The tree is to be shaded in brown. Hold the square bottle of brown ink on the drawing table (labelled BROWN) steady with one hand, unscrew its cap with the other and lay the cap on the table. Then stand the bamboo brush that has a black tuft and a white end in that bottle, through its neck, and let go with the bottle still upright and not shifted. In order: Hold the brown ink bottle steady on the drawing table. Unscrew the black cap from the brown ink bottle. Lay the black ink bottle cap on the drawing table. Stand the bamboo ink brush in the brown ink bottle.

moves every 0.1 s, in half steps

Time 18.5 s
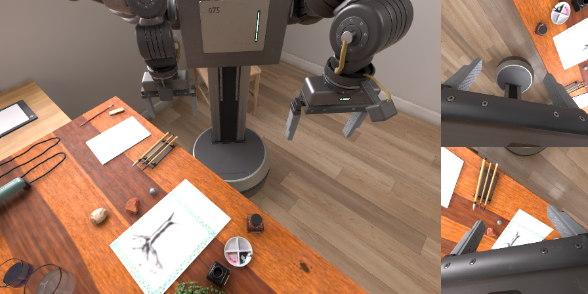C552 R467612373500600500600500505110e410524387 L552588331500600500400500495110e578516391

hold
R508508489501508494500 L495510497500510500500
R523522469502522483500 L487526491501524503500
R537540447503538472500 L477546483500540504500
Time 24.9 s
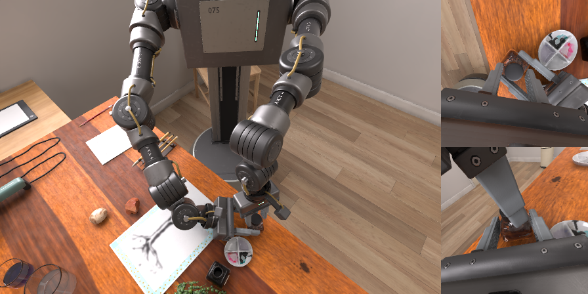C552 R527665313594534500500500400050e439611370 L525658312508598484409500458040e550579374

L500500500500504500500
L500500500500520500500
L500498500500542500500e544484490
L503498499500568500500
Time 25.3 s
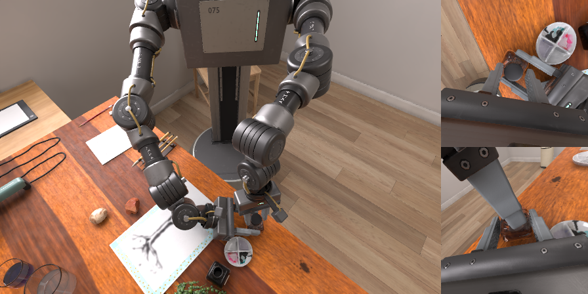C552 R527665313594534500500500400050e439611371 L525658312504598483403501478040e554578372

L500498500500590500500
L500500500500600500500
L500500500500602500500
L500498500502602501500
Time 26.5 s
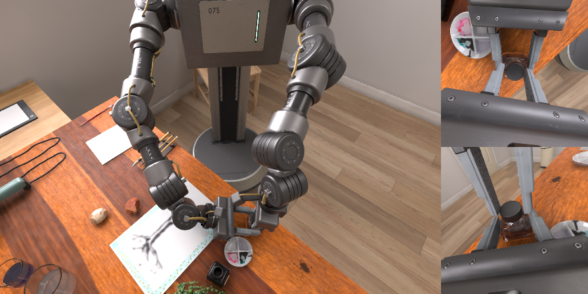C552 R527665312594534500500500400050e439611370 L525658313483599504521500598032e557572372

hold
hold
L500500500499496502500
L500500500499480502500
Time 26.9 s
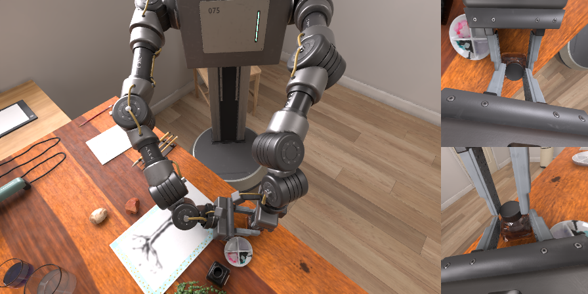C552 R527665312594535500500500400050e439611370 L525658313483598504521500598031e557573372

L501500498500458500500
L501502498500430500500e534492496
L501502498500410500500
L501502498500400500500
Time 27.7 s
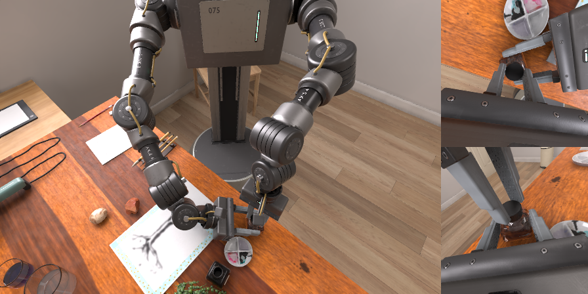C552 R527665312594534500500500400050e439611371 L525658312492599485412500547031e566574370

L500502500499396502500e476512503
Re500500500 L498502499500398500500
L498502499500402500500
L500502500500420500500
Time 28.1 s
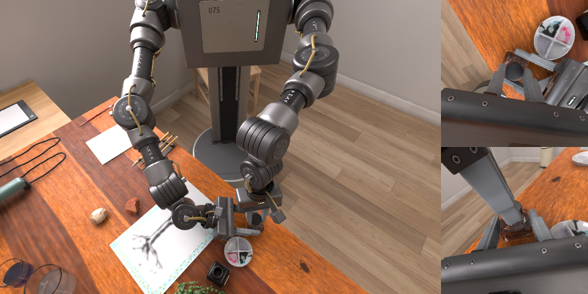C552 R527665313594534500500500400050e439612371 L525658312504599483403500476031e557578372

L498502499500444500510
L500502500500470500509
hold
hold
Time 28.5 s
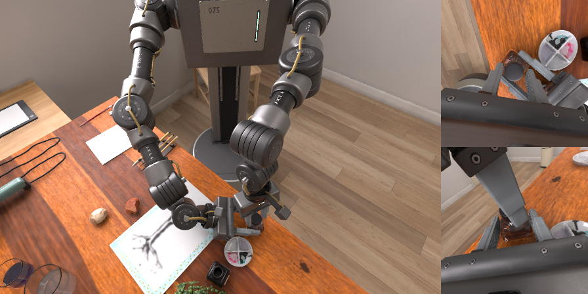C552 R527665313594534500500500400050e439611370 L525658312508599485409500457040e550579374

L500500500498504499500
L500500500498520499500
L501498498500542500500
L501498498502568501500e557482487
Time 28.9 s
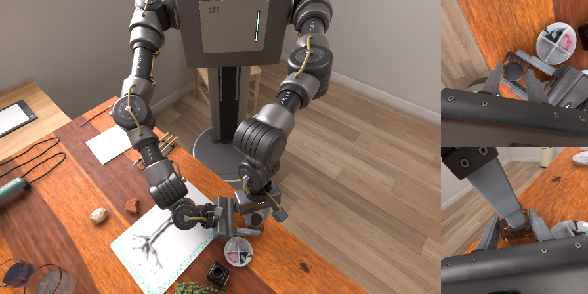C552 R527665313594535500500500400050e439611371 L525658312504598483403500477040e554579372

Re500500500 L500498500502590501500
L501498503500600500500
L498496499499602502500
L499504502502602501500
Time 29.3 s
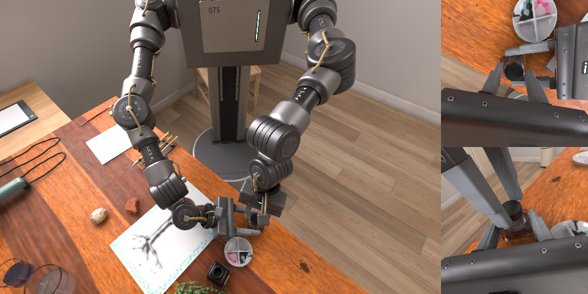C552 R527665313594535500500500400050e439611370 L525658312492598485412500548040e565574371

L498498499500604500500
L498500499500602500500
L500500500500602500500
L499500502500602500500
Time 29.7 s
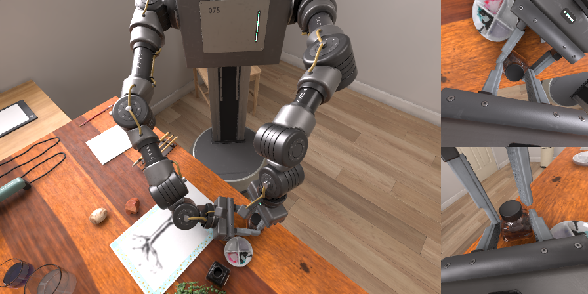C552 R527665313594534500500500400050e439611370 L525658312484599495469500595040e564572371

L500500500500598500500
L500500500500580500500
L500500500500556500460
L500500500500530500500
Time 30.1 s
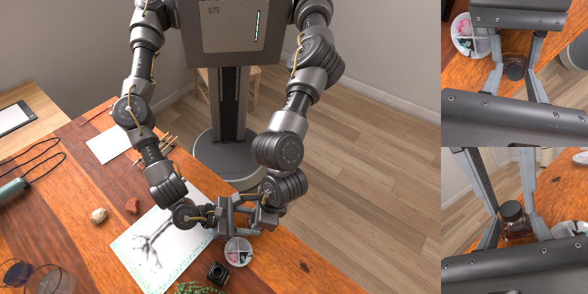C552 R527665312594534500500500400050e439611370 L525658312483598504521499598034e556573372

hold
hold
L501500498497496501500
L501500498497480501500
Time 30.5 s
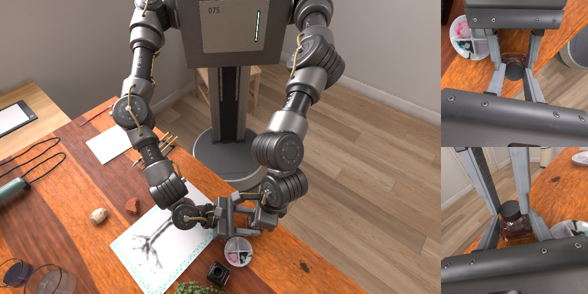C552 R527665312594535500500500400050e439611370 L525658313483598504521500598031e556573372

L501500498500458500500
L501500498500430500500
L501500498500408500500e544492494
L501500498500398500500
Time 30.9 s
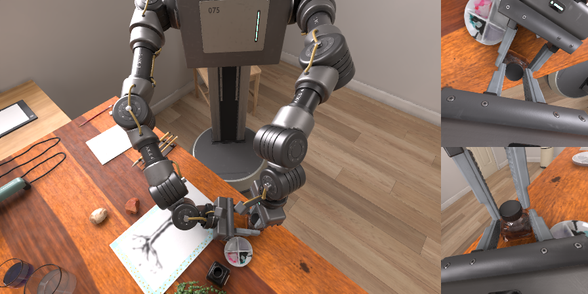C552 R527665312594534500500500400050e439611370 L525658312484599495467500594031e562572371

L501500498500398500500
L501500498500396500500
L500500500498396499500
L500500500498398499500
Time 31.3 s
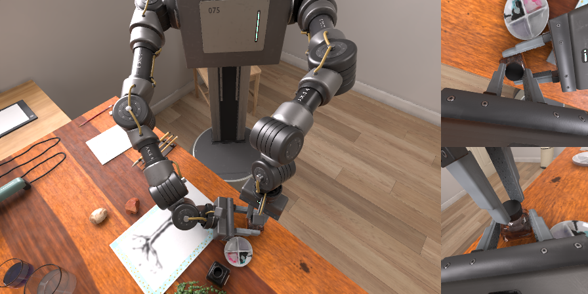C552 R527665312594534500500500400050e439611371 L525658312493599485411500546031e566574370

L500500500499398502500
L500500500499398502500
L498500499500402500500
L498500499500420500500
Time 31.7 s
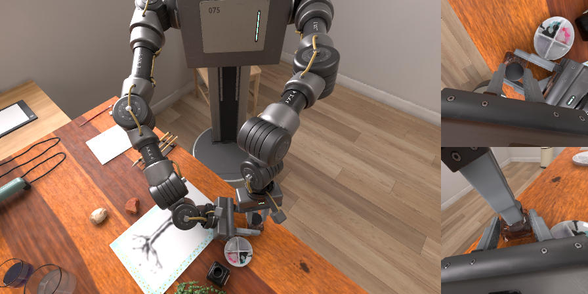C552 R527665313594534500500500400050e439611371 L525658312504599484403500476031e557578372

L498500499500444500500
L500498500500470500500
L500496500
hold
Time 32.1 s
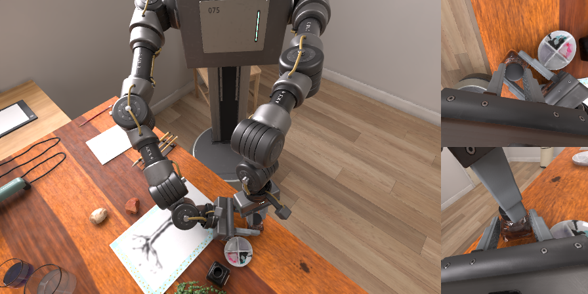C552 R527665313594534500500500400050e439611370 L525657312508599485409500458031e550579374

hold
hold
L504478497
L513460493500504500500
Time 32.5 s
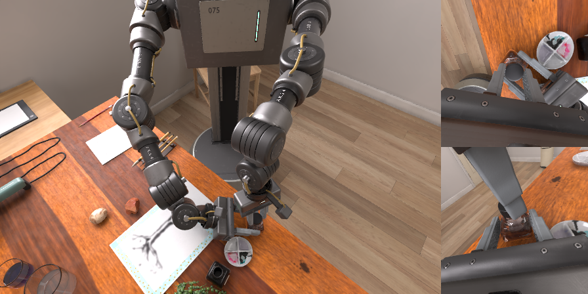C552 R527665313594534500500500400050e439611370 L526654312507598484409500458031e550578374

L540464476500524500500e538466489
L566486461502546501500e550474486
L578506456502558501500
L569522460500560500500
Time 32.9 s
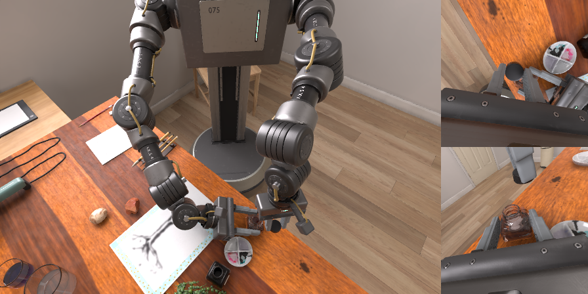C552 R527665313594534500500500400050e439611371 L539653304502599484400500490031e559573372

L544542473498554499500
L519554485497546501500
L506558494498532499500
L501550498500516500500
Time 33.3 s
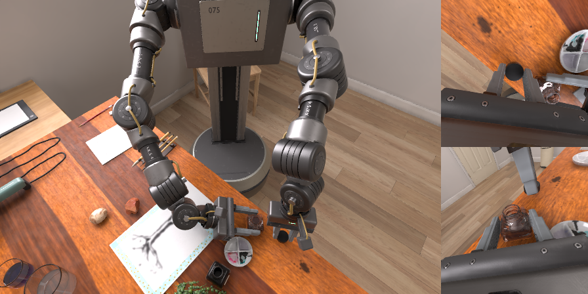C552 R527665313594534500500500400050e439611371 L543664301497599483402500520031e563580371

L498536499500506500500
L500524500
L500512500
R500500500500500500522 L500504500500500500519
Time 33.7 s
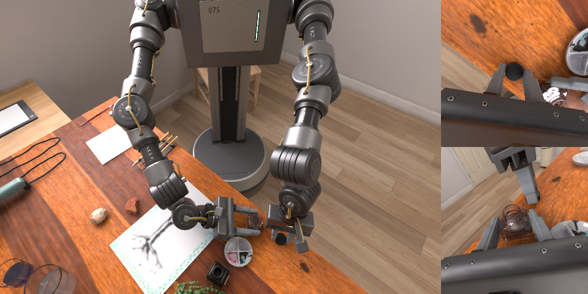C552 R527665313594534500500500400050e439611371 L543668301496599483402500521031e560584372

hold
hold
hold
hold
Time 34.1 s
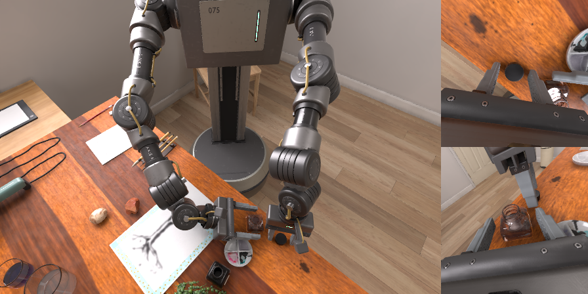C552 R527665312594534500500500400072e439611371 L543668301497599483402500521050e560584372

hold
R497496501 L499494502
R479486500 L500476504
R456472501 L504450509
R432458513495498504500 L508420518
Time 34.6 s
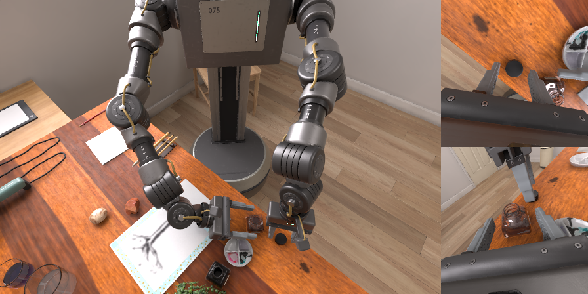C552 R523662312594534500500500400072e433610370 L543663302497599483402500521050e565580371

R414448529492496511500 L516400529
R412450555482492525500 L536398542e606414505
R415458579473486538500 L557408555500500500500e620408517
R419462593469480545500 L571426563e622424527
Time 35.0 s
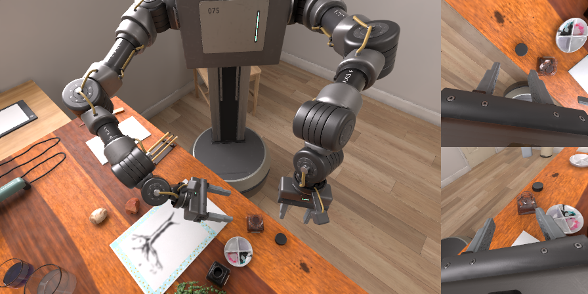C552 R505652323587550499506488401072e408596374 L550643310497598482402501521050e586562371

R418464594470476547460 L572440564e605432533
R416474593472474548460 L564456555e584446534
R411482595475470548460 L554464547
R408492596478468549473 L542470536
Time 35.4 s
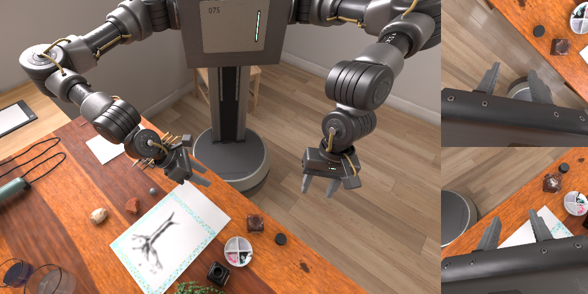C552 R487646343565576499530473408042e393577380 L563632322497598482402501521050e605550378

R411500595481468549500 L532478529
R411508595483466548500 L518488517
R408516596485464549500
R411522591490466549500
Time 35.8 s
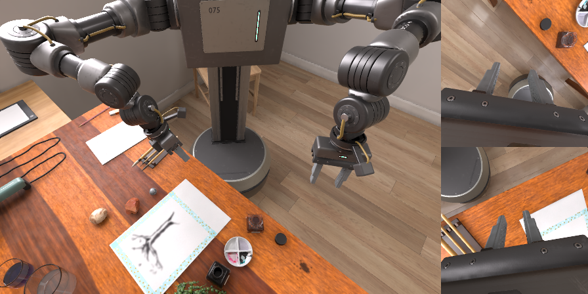C552 R468647363536593499559477423030e388565384 L568629325497598483402500521050e611548381

R416526584492466545500
R430524571495470538500
R442520562498476533500
R453514550499480527500
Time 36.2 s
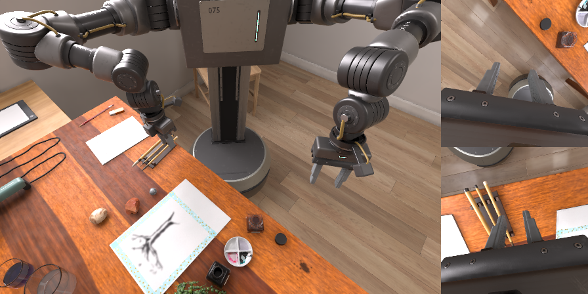C552 R453652379509600499578493438030e390561383 L568629325497599483402500521050e611548381

R466510534501486519500
R480506521501492512500
hold
hold
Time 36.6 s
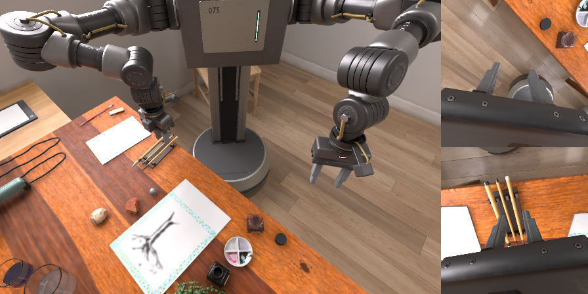C552 R448654384500600499583500444030e393561381 L568629325497599483402500521050e611548381

hold
R501520498502500501483
R501538498
R501542498e505530491
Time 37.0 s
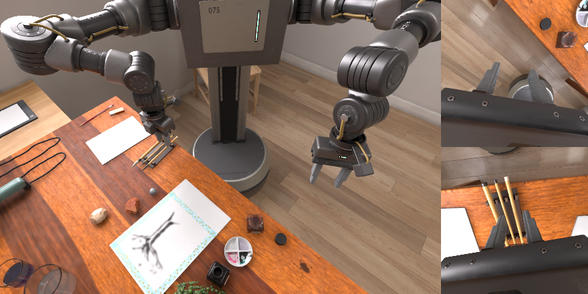C552 R448657384500600500583501444024e394564380 L568629325497599483402500521050e611548381

R499538497e506524494
R498532499
R500524500
R500518500
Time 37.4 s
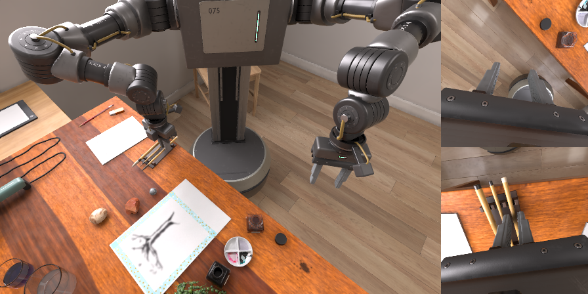C552 R448664383499600500583501444013e394569379 L568629325497599483402500521050e611549381

R500512500
R500506500
R500502500498500499487
hold
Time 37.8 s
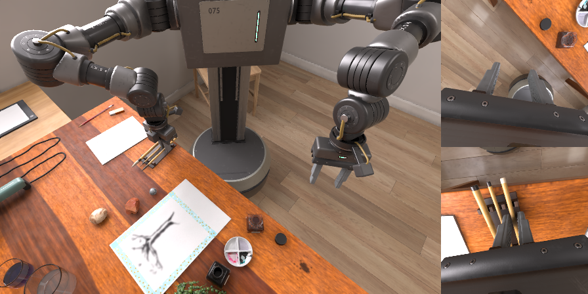C552 R448666383500600500583500444013e394570379 L568629325497599483402500521050e611549381

L500500500
hold
R502496501
R502476501
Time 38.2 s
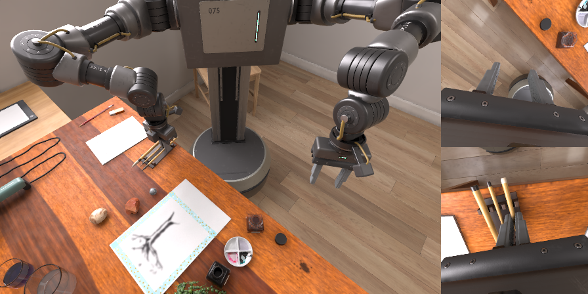C552 R448666383500600500583500444006e394570379 L568629325497599483402500521050e611549381

R504450497502500496500
R521424486503502481500
R541410474507502465500
R559412461509506448500e428480562
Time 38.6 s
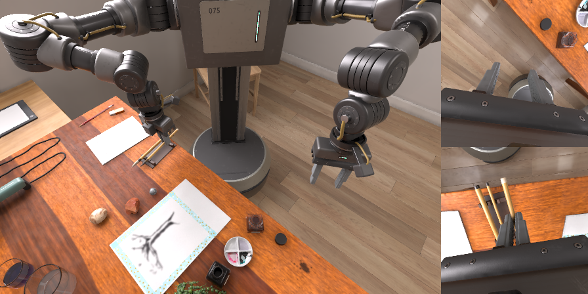C552 R453652380512599502581491443006e387562385 L568629325497599483402500521050e611549381

R573418448513510434500e430508562
R580426440513514430500e443528551
R581428437513518430500
R585432434514522432500
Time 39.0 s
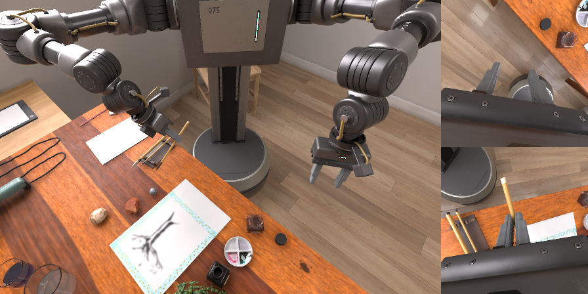C552 R469635369557582507564462433006e376566395 L568629325497599483402500521050e611549381

R585440430515526433500
R585452425516532436500
R585460421520536438500
R585468421520538441500
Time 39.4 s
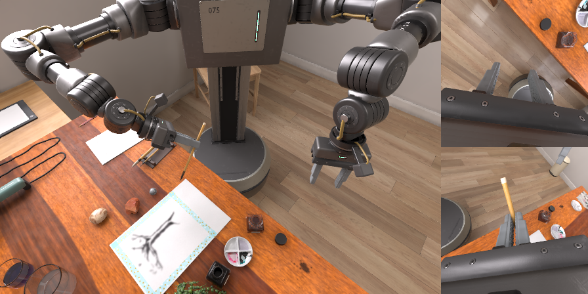C552 R487624354588548499527450418006e376579394 L568629325497598483402500521050e611548381

R585476418523542444500
R584480416526546448500e544586473
R581482416526548451500e554584472
R579484415529550454500
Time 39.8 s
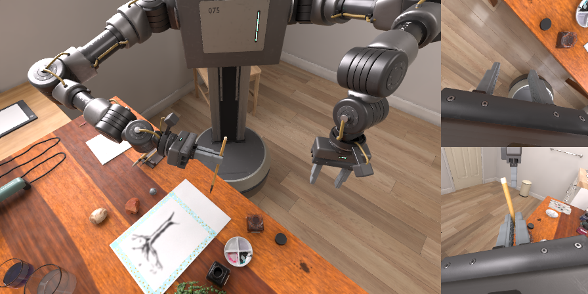C552 R504619336596515476483463409006e385596388 L568629325497599483402500521050e611548381

R578486414532552458500
R574488417532548465500
R567494425530542473500
R559506436521532482500
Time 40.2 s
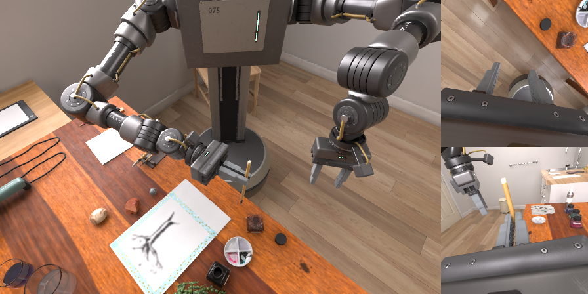C552 R519616319585501447448492415006e403610381 L568629325497599483402500521050e611548381

R550522449513520489500
R532532470507510495500
R516538488
R505526496
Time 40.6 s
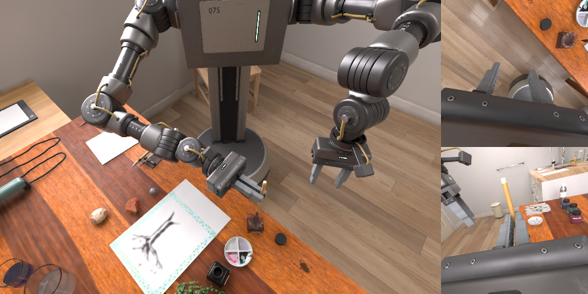C552 R527621311580500440440500420006e413616379 L568629325497599483402500521050e611548381

hold
R502504501
hold
hold
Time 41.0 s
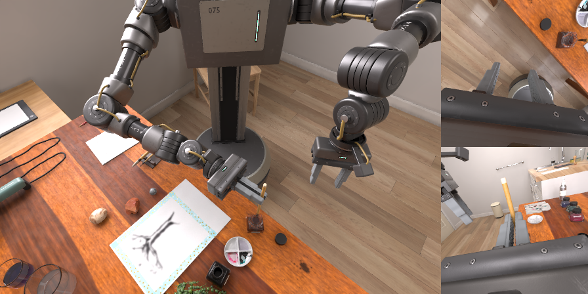C552 R527623311580500440440500420006e414617379 L568629325497599483402500521050e611548381

hold
R499510502
R500520500
R500530500
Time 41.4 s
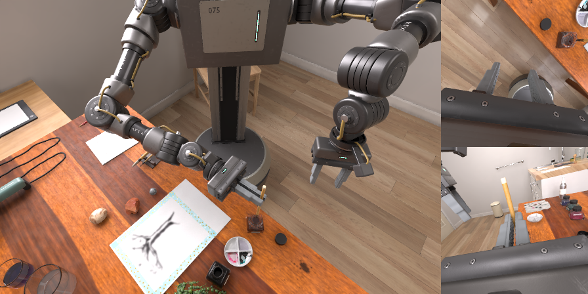C552 R527626311580500440440500420006e414618379 L568629325497599483402500521050e611548381

R500532500
R496534498504500497500
R496530495507500495500
R490526488513500489500
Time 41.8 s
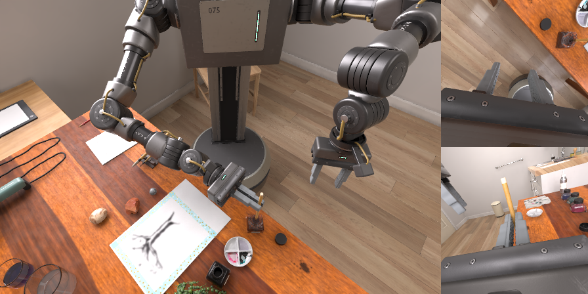C552 R526633310580500440440505420006e415622381 L568629325497599483402500521050e611548381

R488522484519500485500
R485522481523500483500
R485518481526500482500
R487518482527500480500
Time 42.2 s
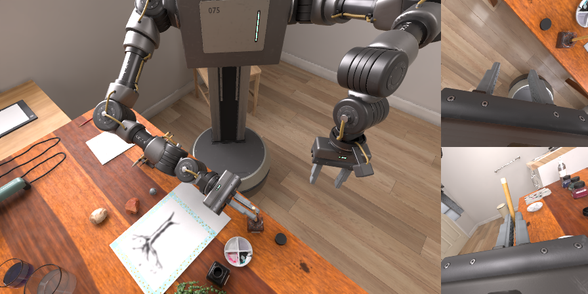C552 R523637306580500440442526423006e416625383 L568629325497599483402500521050e611548381

R488514484526500482500
R489512487521500486500
R491510491516502488500
R495508493511502492500
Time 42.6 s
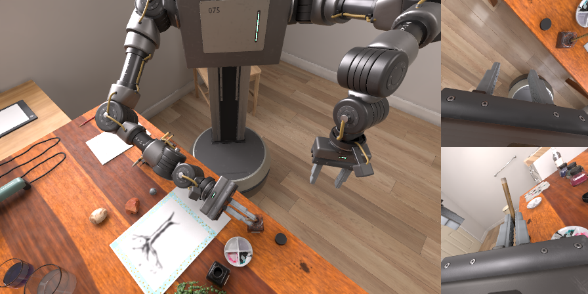C552 R521640304580500440445543428006e417627384 L568629325497599483402500521050e611548381

R497504496507500495540
R499500497504498497540
R500500500501500498540
R500498500498500499540
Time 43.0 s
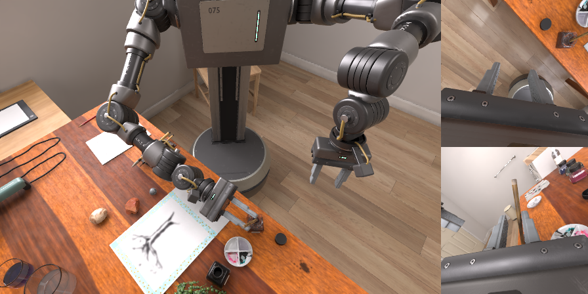C552 R521640303580500440446545429033e417627384 L568629325497599483402500521050e611548381

R502500501500500500527
R500500500
hold
hold
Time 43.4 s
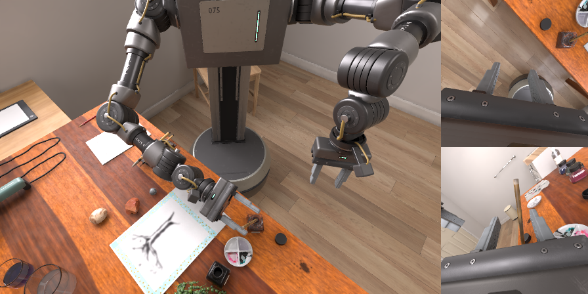C552 R521640303580500440446545429052e417627384 L568629325497599483402500521050e611548381

R498498504500500500517
R484498512e482494504
R469500524e462494511
R449496536
